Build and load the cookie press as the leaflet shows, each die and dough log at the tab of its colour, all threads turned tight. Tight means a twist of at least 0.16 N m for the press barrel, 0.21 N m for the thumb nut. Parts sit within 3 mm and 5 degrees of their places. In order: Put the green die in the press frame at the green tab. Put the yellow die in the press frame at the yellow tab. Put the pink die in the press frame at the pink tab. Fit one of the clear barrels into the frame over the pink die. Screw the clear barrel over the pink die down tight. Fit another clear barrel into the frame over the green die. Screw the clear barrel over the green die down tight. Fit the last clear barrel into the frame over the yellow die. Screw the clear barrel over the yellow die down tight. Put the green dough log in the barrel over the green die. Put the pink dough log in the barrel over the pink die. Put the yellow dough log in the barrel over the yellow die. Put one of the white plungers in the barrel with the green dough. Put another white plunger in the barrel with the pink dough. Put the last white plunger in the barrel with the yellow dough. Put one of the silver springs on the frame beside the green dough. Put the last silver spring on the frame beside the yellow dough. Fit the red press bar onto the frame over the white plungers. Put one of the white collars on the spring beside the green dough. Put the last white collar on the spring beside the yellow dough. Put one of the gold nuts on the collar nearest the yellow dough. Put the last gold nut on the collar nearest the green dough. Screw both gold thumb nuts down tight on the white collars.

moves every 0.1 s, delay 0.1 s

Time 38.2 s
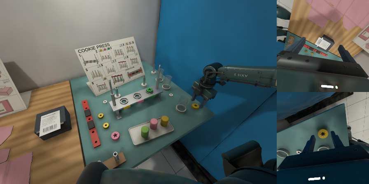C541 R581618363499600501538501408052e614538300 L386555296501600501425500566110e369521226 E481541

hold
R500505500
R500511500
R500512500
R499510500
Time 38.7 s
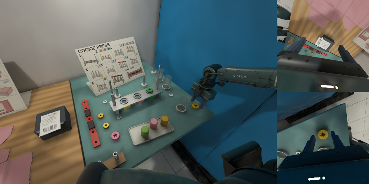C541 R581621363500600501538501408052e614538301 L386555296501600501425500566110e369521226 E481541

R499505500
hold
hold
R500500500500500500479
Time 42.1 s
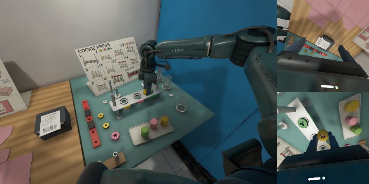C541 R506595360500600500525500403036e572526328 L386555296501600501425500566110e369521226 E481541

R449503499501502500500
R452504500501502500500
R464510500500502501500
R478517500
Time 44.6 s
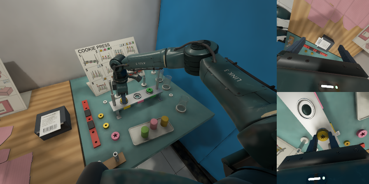C541 R477609360500600500521500402036e544536331 L386555296501600501425500566110e369521226 E481541

hold
hold
R500500500500500500517
hold
hold
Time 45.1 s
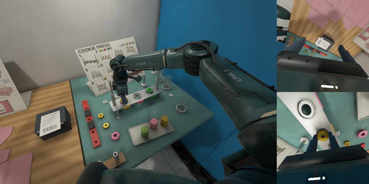C541 R477610360500600500521500402039e544536331 L386555296501600501425500566110e369521226 E481541

hold
R500495500
R500487500
R501474498
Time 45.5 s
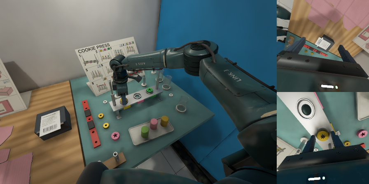C541 R477609360500600500521500402053e544536331 L386555296501600501425500566110e369521226 E481541

R503461494
R508460484e517473497
R514470472
R517487462
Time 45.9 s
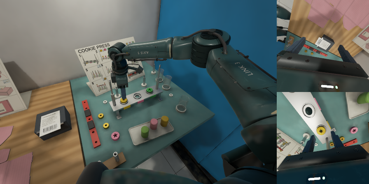C541 R479594356500600501521500402053e549527330 L386555296501600501425500566110e369521226 E481541

R515504456
R508517455
R498524456499500501500
R488526459
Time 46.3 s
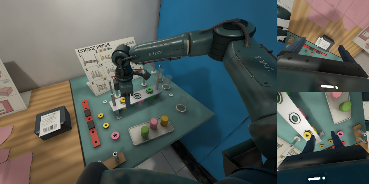C541 R485594338500600501521501402053e558523330 L386555296501600501425500566110e369521226 E481541

R480526462500500500500
R475527466e467509502
R474531471e466513501
R479532478e471517500
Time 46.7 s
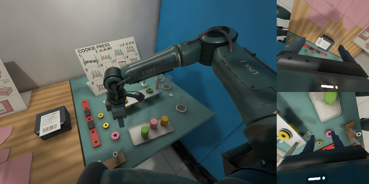C541 R478606321500600500521501402053e549528330 L386555296501600501425500566110e369521226 E481541

R488530488e480516499
R494521495e491513500
R498509498e496507500
hold
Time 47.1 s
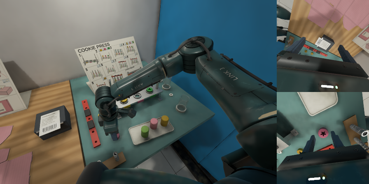C541 R472618315500600500521500402053e540534330 L386555296501600501425500566110e369521226 E481541

hold
hold
hold
R500505500
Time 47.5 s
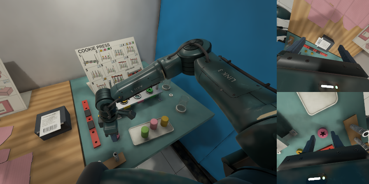C541 R472619315499600500521500402053e539535330 L386556296501600501425500566110e369521226 E481541

R500510500
R501511500
R501509500
R500506500
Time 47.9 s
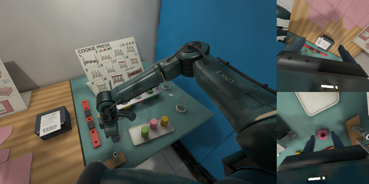C541 R472622315499600500521500402053e539537330 L386556296501600501425500566110e369521226 E481541

hold
hold
hold
R500500500500500500479
hold
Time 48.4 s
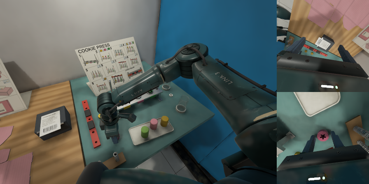C541 R472624315499600500521500402053e539538330 L386555296501600501425500566110e369521226 E481541

hold
hold
hold
hold
R500500500500500500494
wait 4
R508489504
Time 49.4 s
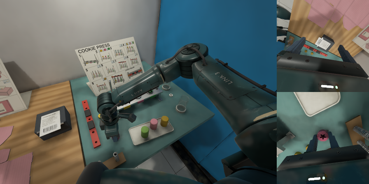C541 R472624315499600500521500402036e539538330 L386555296501600501425500566110e369521226 E481541

R517480508
R528480513
R537485519
R540488523
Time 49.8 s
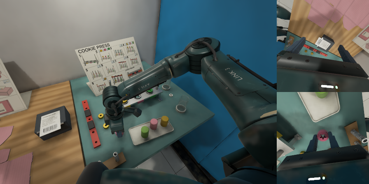C541 R479617318499600500521501402036e547533331 L386556296501600501425500566110e369521226 E481541

R538489525e540491496
R534489530e535490494
R529488535
R521487539
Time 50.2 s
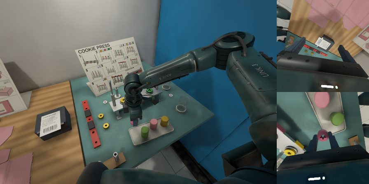C541 R495612330499600500521501402036e565529330 L386556296501600501425500566110e369521226 E481541

R513486543
R505487545
R498488546
R492489545
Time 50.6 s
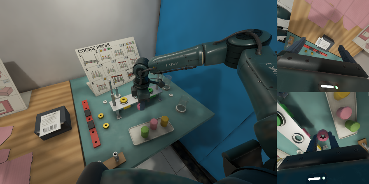C541 R501606348499600500521500402036e570528328 L386555296501600501425500566110e369521226 E481541

R489490543
R490492536
R492495527
R496503515
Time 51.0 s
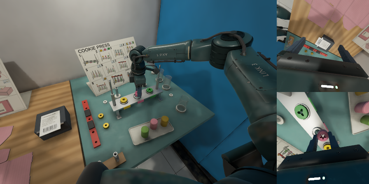C541 R497601367500600500521500402036e561530330 L386555296501600501425500566110e369521226 E481541

R499510505
R500511501
R500508500
R500505499
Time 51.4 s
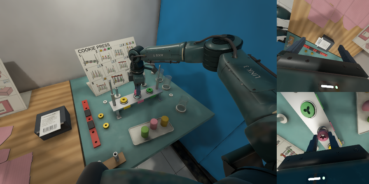C541 R496604371499600500521500402036e558532331 L386555296501600501425500566110e369521226 E481541

R500503500
hold
R500500500
hold
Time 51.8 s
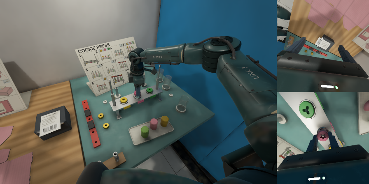C541 R496606371499600500521501402036e558533331 L386555296501600501425500566110e369521226 E481541

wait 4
R500501500
R500503499
R500506499
R500508500
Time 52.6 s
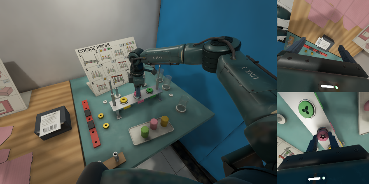C541 R496607370499600500521501402036e558533331 L386555296501600501425500566110e369521226 E481541

R500507500e496500501
R500505500
R500502500
hold
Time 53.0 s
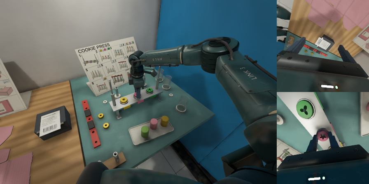C541 R496609370499600500521501402036e557534331 L386555296501600501425500566110e369521226 E481541

hold
hold
R500500500500500500527
hold
hold
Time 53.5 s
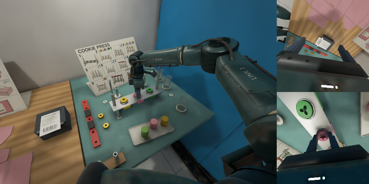C541 R496609370499600500521501402040e557534331 L386555296501600501425500566110e369521226 E481541

hold
hold
hold
R499496500
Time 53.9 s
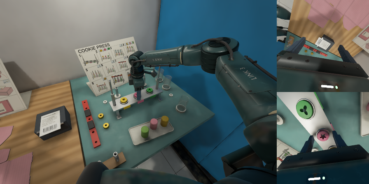C541 R496609370499600500521501402063e557534331 L386555296501600501425500566110e369521226 E481541

R499487500
R512483497
R534487493
R550492491
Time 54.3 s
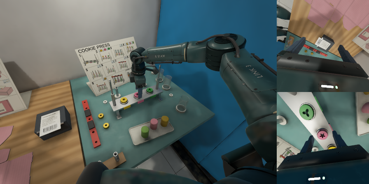C541 R500604369500600501521501402063e560532331 L386555296501600501425500566110e370521226 E481541

R553493490
R553492489
R552492489
R552493489
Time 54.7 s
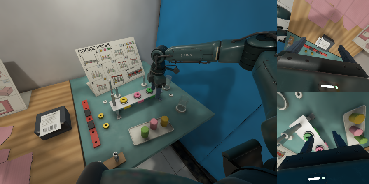C541 R523601365499600501521501402063e581529325 L386555296501600501425500566110e369521226 E481541

R552493488e543498473
R552492489500500500500e540499471
R552492488
R545497489
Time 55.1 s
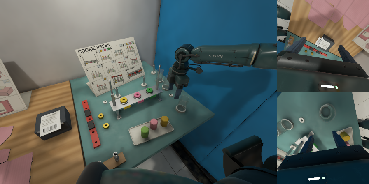C541 R546598361499600502521502402063e601529313 L386556296501600501425500566110e369521226 E481541

R533504493
R520506496
R508504498
hold
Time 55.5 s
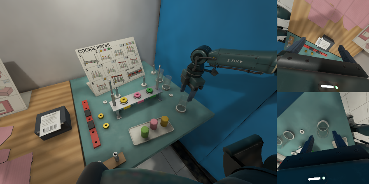C541 R559599358499600501521502402063e611532304 L386556296501600501425500566110e369521226 E481541

hold
hold
hold
R500505500
R500510500
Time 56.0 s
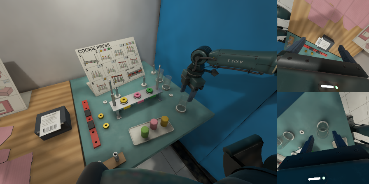C541 R559599358499600501521502402063e611532304 L386555296501600501425500566110e369521226 E481541

R500513500
R499512500
R500508500
hold
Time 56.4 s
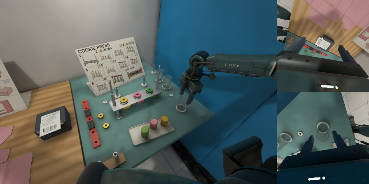C541 R558604358499600501521501402063e610533305 L386555296501600501425500566110e369521226 E481541

R500500500
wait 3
R500500500500500500478
hold
hold
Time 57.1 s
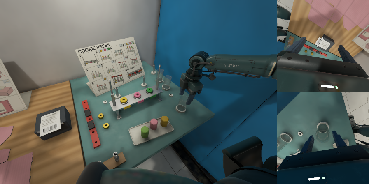C541 R558604358499600501521501402058e610533305 L386555296501600501425500566110e369521226 E481541

hold
hold
hold
hold
R500500500500500500490
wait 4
R491488502500490500500
R481476504500479500500
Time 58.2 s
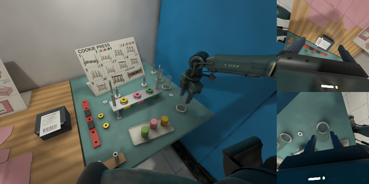C541 R558604358499600501521501402048e610533305 L386555296501600501425500566110e369521226 E481541

R467475507500467500500e481487518
R456479509500457500500e471485525
R451482511500453500500e465485527
R450482511500452500500
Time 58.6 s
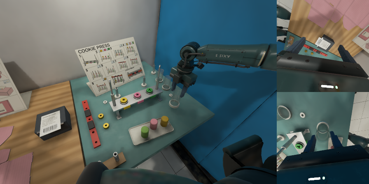C541 R545595361499600501564501423048e602528312 L386555296501600501425500566110e369521226 E481541

R449482511500451500500
R450483510500452500500
R450482511500452501500
R451483511500452501500
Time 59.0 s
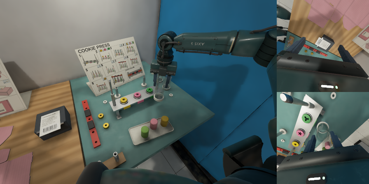C541 R523587365500600501599500486048e585524322 L386555296501600501425500566110e369521226 E481541

R451484511500452500500e454493513
R452488510501454500500
R465501507501468500500
R480514504500482500500
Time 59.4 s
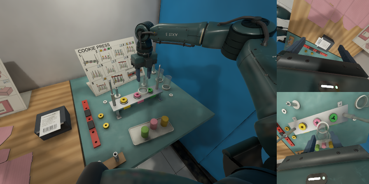C541 R501580369499600501584500554048e565522328 L386555296501600501425500566110e369521226 E481541

R492513503500492501500
hold
hold
hold
